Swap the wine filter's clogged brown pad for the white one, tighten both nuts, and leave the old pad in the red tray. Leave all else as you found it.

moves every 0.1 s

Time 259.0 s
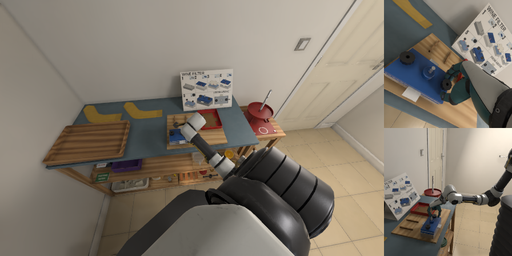C550 R497662383501600499474501597038t515520624i524573625m506573625r490541563l478540557e547627294 E459550

R499497499500444501500l500500502
R499497500499446501500r500500502
R499498500499448501500
R499498500499449502500r500499501
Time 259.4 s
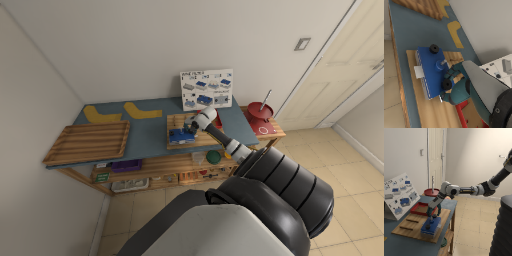C550 R497662382502600500417502556038t515520624i524573625m506573625r490541565l478540559e561617304 E459550

R499498500499450502500r500499501l501499501
R499496500499456502500
R499496500500473501500
R499497499500489501500
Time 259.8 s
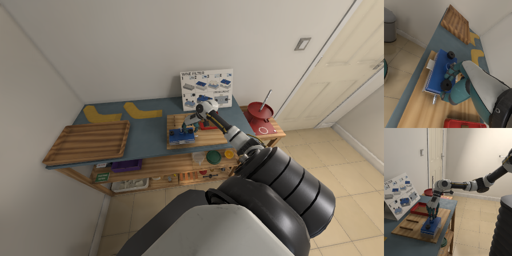C550 R497661382500600500400500504038t515520624i524573625m506573625r490540566l479539560e558612314 E459550

hold
hold
Rt500503500i500498500m500497500
Rt500505500i500496500m500495500
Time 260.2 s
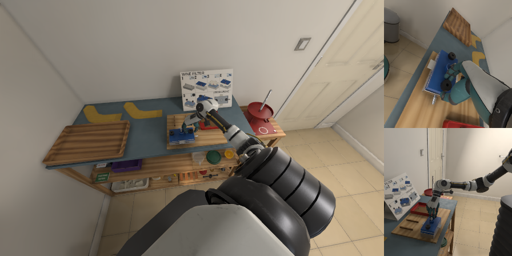C550 R497661382500600500400500502036t515521624i524572625m506572625r490540566l479539560e558612314 E459550

Rm500495500
Rt500504500i500496500m500495500
R500498499t500499500i500496500
Rt501500500i500499500m500499500
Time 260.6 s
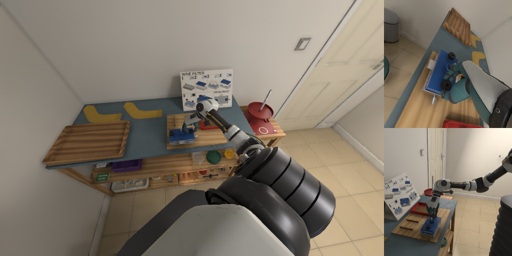C550 R497661382500600500400500502029t515524624i524567625m506567626r490540566l479539560e558612314 E459550

Rt501509498i499498499m500496498r500500499l500500499
Rt502519495i499494498m500492496r500500497l500500498
R500498499500501500500t502526492i499489497m500488495l501500497
R500498499500515499500t502524492r500500497
R500498499500533499500t501518495i499492498m499490497r500500497l501501497
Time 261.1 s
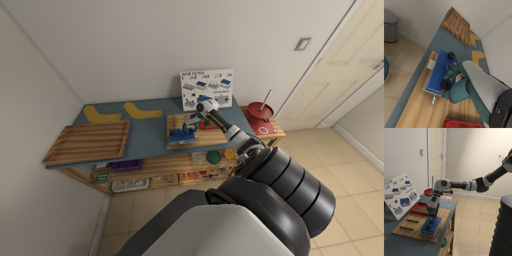C550 R497661382500600500400500507024t516527624i524566625m507567625r491540563l479539557e559612313 E459550

R500498499500546499500t500515496i498493498
R500499499500550500500r500500497l500500498
R500499499501551500500t501516495r499500497l500500498
R499499499501553500500l500500498
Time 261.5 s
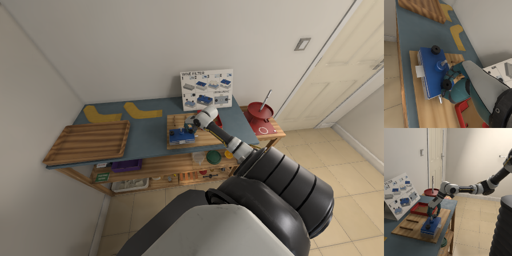C550 R497661382500600499418501557025t515527624i523566625m506567625r491540560l479539554e562618303 E459550

R500499500501555499500t501516496r500501498l500501498
R500499500500557499500t501518495i499491498m500489496r500501498
R500499500500558499500t501521494i499490498m500488496l500501499
R500499499500559499500t500516496i499493499m500491497r500501499l500501499
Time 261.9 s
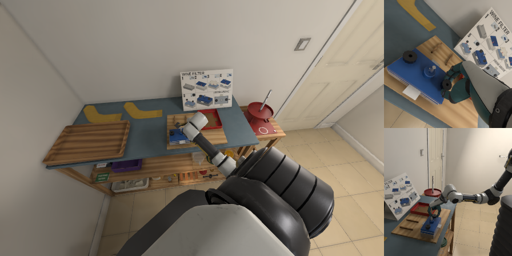C550 R497661383499600499486501599025t516527624i524566625m506566625r490541557l479541552e544628293 E459550

R500499499500558498500t500518495i499492498m499490496
R500499499500558498500t501521493i499491497m499488495r500502499l500501499
R500499499500558498500t501524492i499489496m499487495
R501499499500559499500
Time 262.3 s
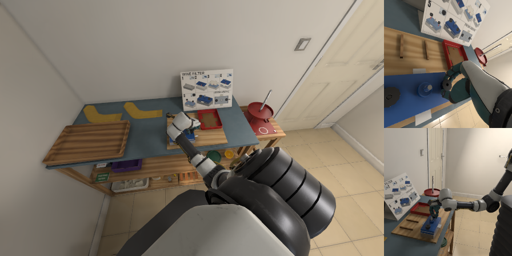C550 R497662383500600499558501581024t515527624i524566625m506566625r490542556l478542551e522629294 E459550

R501498499500559499500i498490497
R501498499500558499500t502521494i498492498m500489496
R500498498500553499500t501516496i499495499m500492497
R500498498500535499500t501518495i499494499m500491497
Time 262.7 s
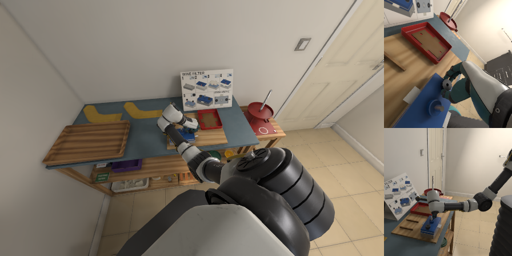C550 R497662383500600500598500519025t515527624i524566625m506566625r490543556l478542551e508620306 E459550

Rt502520494i499492498m500489496r499501500
Rt501516495i499494498m500491496
hold
Rt501518495i499493498m500490496
Rt501509498i499497499m500495499
R500498498500499500500t500500501i500501500m500500501
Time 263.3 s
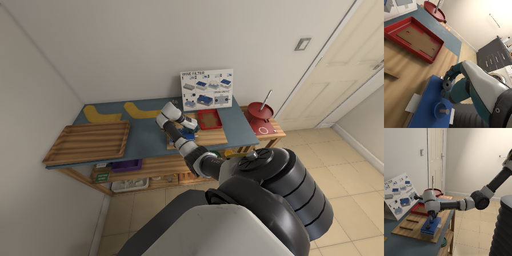C550 R497662382501600499600499506025t515526624i524566625m506566625r490543556l478542551e506618308 E459550

R500498498500486501500t500498500i500503500m500502500
R500499499500465501500t500496499i500504500m500504499
R500499498500448501500t500496499i500504500m500505499
R500498499501442500500t500497500r500499501l500500501
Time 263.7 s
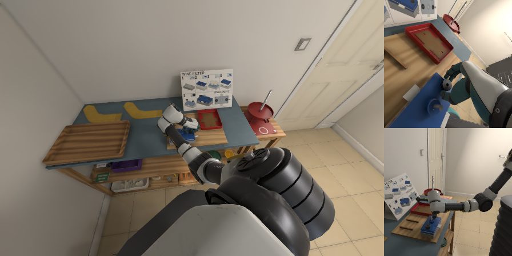C550 R497662382500600499591501541033t515522624i524570625m506571625r490543556l478542551e512624301 E459550

R500497499501442500500r500498503l500498504
R500498499501442500500i500501501r501497505l500499503
R500498499500442501500r500498506l501498505
R500498499500442501500i500501500r500500504l500500503
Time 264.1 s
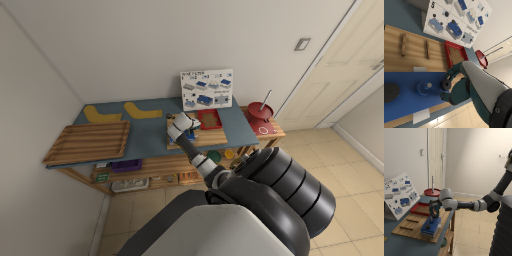C550 R497662382501600499538501592037t515521624i524572626m506572625r490540561l478540555e528630292 E459550

R499498500500441501500r500500504l500500503
R499498500501441501500r500500502
R499498500500442501500r500500502l501500502
R499497499500443502500
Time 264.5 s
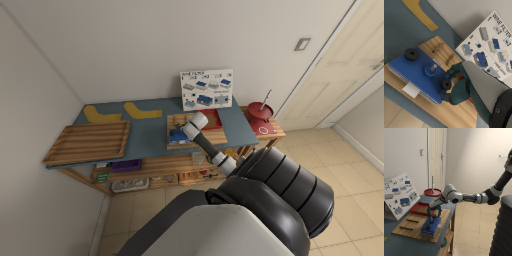C550 R497662383502600500463501593037t515521624i524573625m506572625r490540565l478540558e550626295 E459550

R499497499499445502500r500500501
R499497499499447502500l500499501
R499497500500448501500
R499497501500449501500
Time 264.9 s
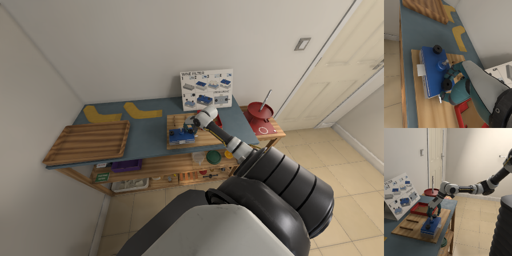C550 R497662382501600500412501547037t515521624i524573625m506572625r490540566l478539559e562616306 E459550

R499497501499451501500
R499497500499466502500
hold
hold
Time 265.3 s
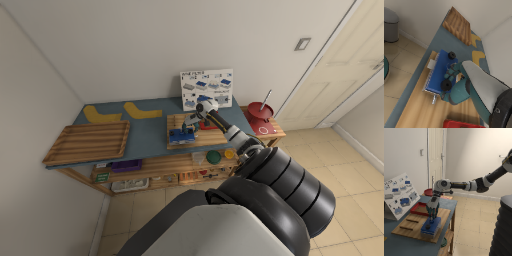C550 R497662382500600500400500502037t515521624i524573625m506572625r490540566l478539560e558612314 E459550

hold
R500497499500500500500t500504500i500496500m500496500
hold
Rt500504500i500496500m500496500
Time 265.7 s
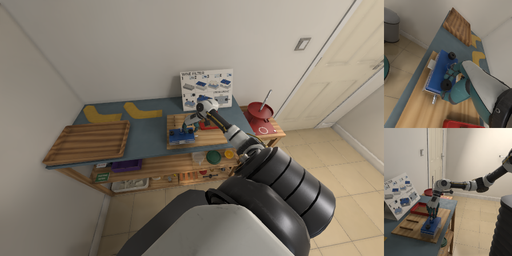C550 R497661382500600500400500502031t515523624i524570625m506570625r490540566l478539560e558612314 E459550

Rt500504500i500496500m500496500
R499499499i500496500m500496500
Rt500502500i499500500m500499500
Rt501511497i499496499m500495498r500500498l501500498
Rt502521493i498492497m500491496r500500497
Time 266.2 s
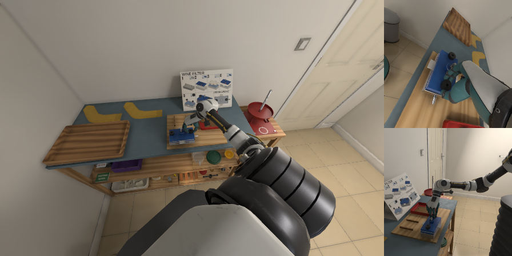C550 R497661382500600500400500502026t515526624i524567625m506567625r490540565l479539559e558612314 E459550

R500499499500502500500t502524492i499489497m500489496r500500497l501500497
R499499499500517499500r500500497
R499498499500534499500t502523493i499488497m499488496r500500497l501500498
R499498499500546499500m499488496r500500497l501501498
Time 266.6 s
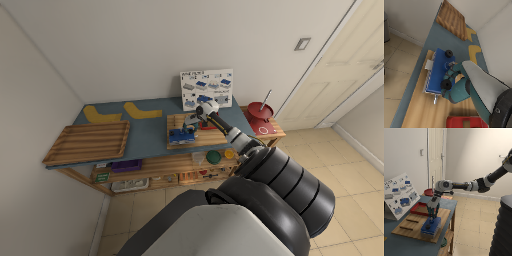C550 R497661382501600499402501522024t515527624i524565625m506567625r490540562l479539556e561613311 E459550

R500498499501550500500i498489497r500500497l500500498
R499499499501552500500l500500498
R499499499501553500500m500489496r500501497l500500498
R499499500500556500500t503521493i498490497l500501498
